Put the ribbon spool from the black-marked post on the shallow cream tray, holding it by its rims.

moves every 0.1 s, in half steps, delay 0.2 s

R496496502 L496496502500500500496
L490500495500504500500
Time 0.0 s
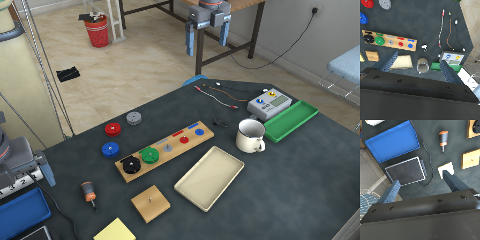C544 R420628323500600500584500554110e294592327 L520606434500600500585500553110e494546559

R498498500 L481506484500510500493
R498498500 L465516469500520500500
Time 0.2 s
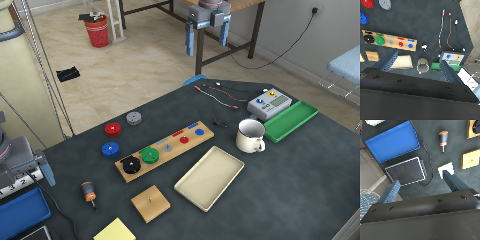C544 R420628323500600500584500554110e294592327 L520606434500600500585500553106e494546559

L452522454500530500496
L443530443500536498500
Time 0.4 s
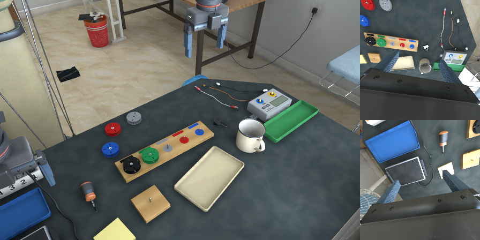C544 R420628323500600500584500554110e294592327 L518607432499600500587500549103e494549557

L439532438500538498497
L439532440500538500500
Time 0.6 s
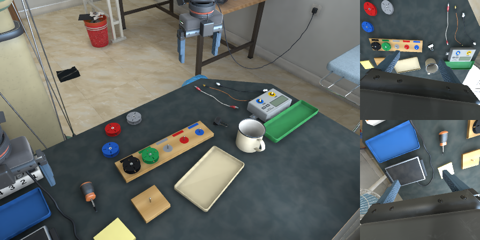C544 R420628323500600500584500554110e294592327 L513610427499600500593500538099e494555553

L439534442500538500496
L439536442498538500500
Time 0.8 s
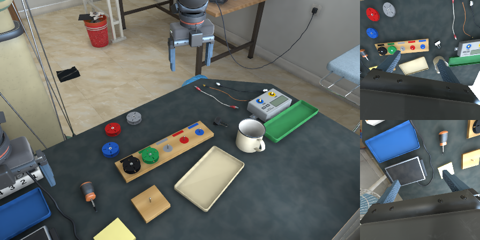C544 R420628323500600500584500554110e294592327 L506614420500600501597500525096e494562547

L441536443498538500497
L441536443500538500500
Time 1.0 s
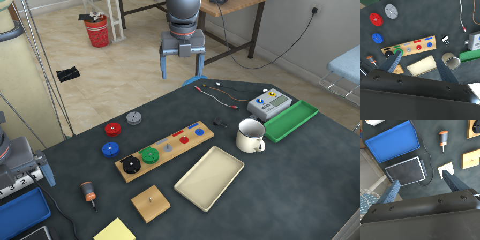C544 R420628323500600500584500554110e294591327 L500618414500600501599500511092e494569541

L443538443500538500496
L443542443500538500500
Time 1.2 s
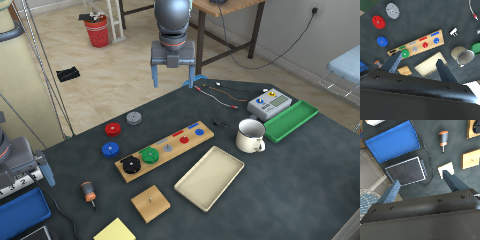C544 R420628323500600500584500554110e294591327 L494622408500600500600500497089e493574536

L443542445500538500496
L443544445500538500500
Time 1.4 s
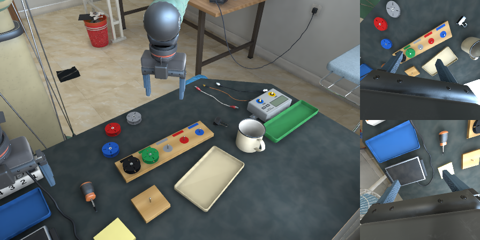C544 R420628323500600500584500554110e294591327 L488627401500600500598500483085e492579529

L445546445498538500500
L446550447498538500500
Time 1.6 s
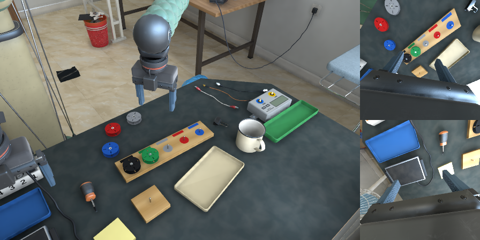C544 R420628323500600500584500554110e294591327 L483632396500600501595501469081e491584523

L450552451500536498500
L452556454500538500500
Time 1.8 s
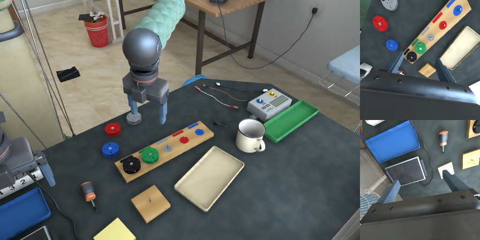C544 R420628323500600500584500554110e295591327 L477637390500600500590500456081e489588517

L454562454498538500500
L459566460498538500500
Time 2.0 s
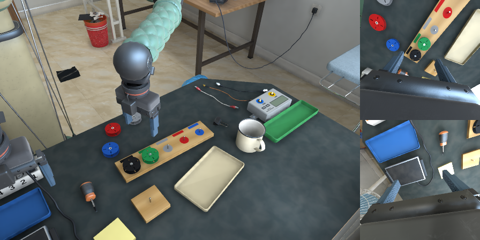C544 R420628323500600500584500554110e295591327 L472643384500600501583500444081e487592511

L467570469500536500500
L476566480500532500500
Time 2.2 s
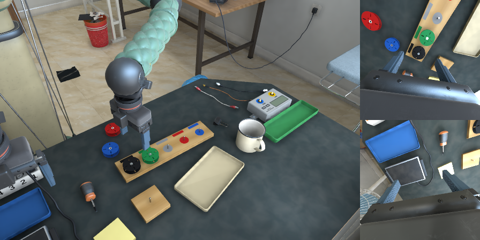C544 R420628323500600500584500554110e295591327 L467650380500600500574500433081e485595506

L487550491498524500500
L494526497498514500500
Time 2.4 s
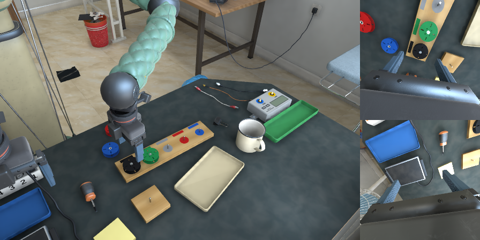C544 R420628323500600500584500554110e295591327 L464658376500600501564501424081e483598502

L496510500
hold
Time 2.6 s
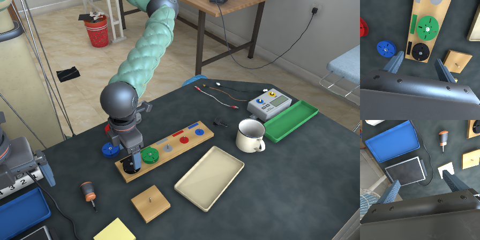C544 R420628323500600500584500554110e295591327 L464663376500600500558500419081e482599501

hold
hold
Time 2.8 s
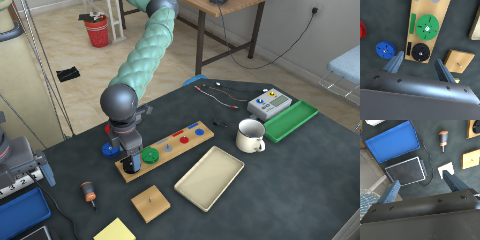C544 R420628323500600500584500554110e295591327 L463664376500600500557500418081e482599501

hold
L498496502
L498492502
L496492502
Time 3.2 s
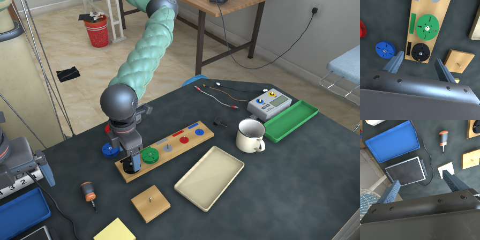C544 R420628323500600500584500554110e295591327 L463664376500600500558500418081e482599501

hold
hold
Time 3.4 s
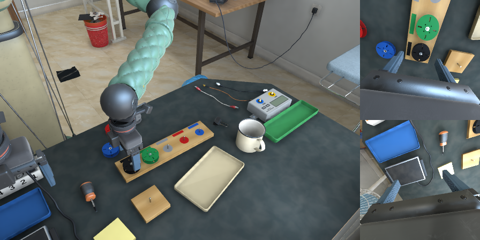C544 R420628323500600500584500554110e295591327 L464663376500600500558500418081e482599501

hold
L500504500
L500512500500500498484
